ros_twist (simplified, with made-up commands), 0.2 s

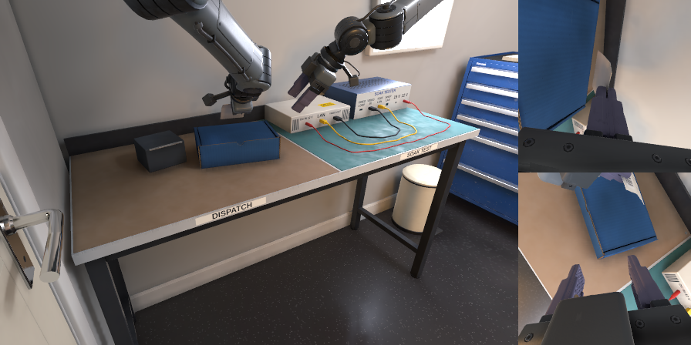R 199 -42 200, 43 44 -79, 90 -26 35, 60. L 305 101 175, 86 -11 -50, 50 -5 87, 0. Base. Camera -559 354 434, 82 -31 -48, -36 -93 -1

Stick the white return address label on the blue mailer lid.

right_twist: {linear: {x: 0.000, y: 0.000, z: 0.000}, angular: {x: 0.00, y: 0.00, z: 0.00}}
right_gripper: {position: 0.060}
left_twist: {linear: {x: 0.000, y: -0.002, z: -0.028}, angular: {x: 0.00, y: 0.00, z: 0.00}}
left_gripper: {position: 0.000}
cmd_vel: {linear: {x: 0.000, y: 0.000}, angular: {z: 0.00}}
